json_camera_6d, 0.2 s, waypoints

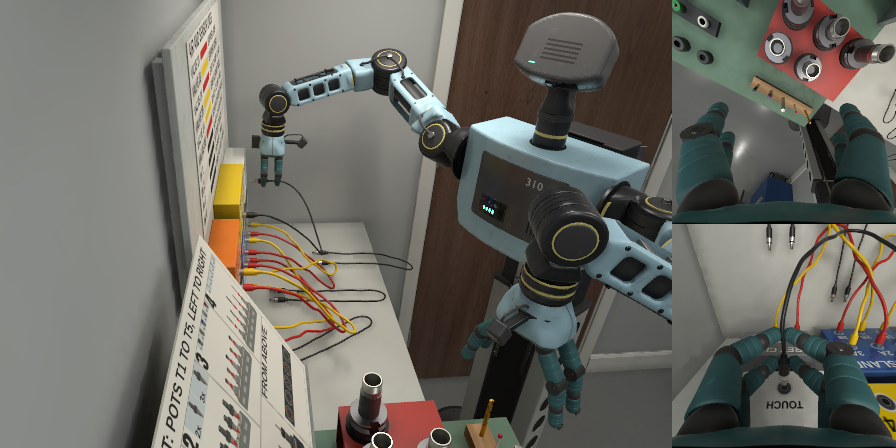R -178 -119 1361, -11 87 48, 12 49 -86, 0, tips 19 -9 130, 19 7 129, -19 12 131, -19 -12 131. L 232 193 639, -5 87 50, -60 -42 68, 112, tips 19 66 131, 19 -66 131, -19 -66 131, -19 66 131. Base. Camera 1646, 5 -87 -49
{"right": {"position": [-0.178, -0.119, 1.361], "rotation": [0.987, 0.034, 0.159, 0.122, 0.494, -0.861], "gripper": 0.000, "thumb": [0.019, -0.009, 0.130], "index": [0.019, 0.007, 0.129], "middle": [-0.019, 0.012, 0.131], "ring": [-0.019, -0.012, 0.131]}, "left": {"position": [0.232, 0.193, 0.639], "rotation": [-0.800, 0.262, -0.540, -0.598, -0.424, 0.681], "gripper": 0.112, "thumb": [0.019, 0.066, 0.131], "index": [0.019, -0.066, 0.131], "middle": [-0.019, -0.066, 0.131], "ring": [-0.019, 0.066, 0.131]}, "base": [0.000, 0.000, 0.000]}

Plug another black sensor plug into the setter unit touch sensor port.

{"right": {"position": [-0.179, -0.118, 1.362], "rotation": [0.985, 0.043, 0.164, 0.121, 0.496, -0.860], "gripper": 0.000, "thumb": [0.019, -0.001, 0.126], "index": [0.019, -0.006, 0.122], "middle": [-0.019, -0.007, 0.122], "ring": [-0.019, 0.007, 0.122]}, "left": {"position": [0.232, 0.193, 0.639], "rotation": [-0.800, 0.262, -0.540, -0.598, -0.424, 0.681], "gripper": 0.112, "thumb": [0.019, 0.066, 0.131], "index": [0.019, -0.066, 0.131], "middle": [-0.019, -0.066, 0.131], "ring": [-0.019, 0.066, 0.131]}, "base": [0.000, 0.000, 0.000]}
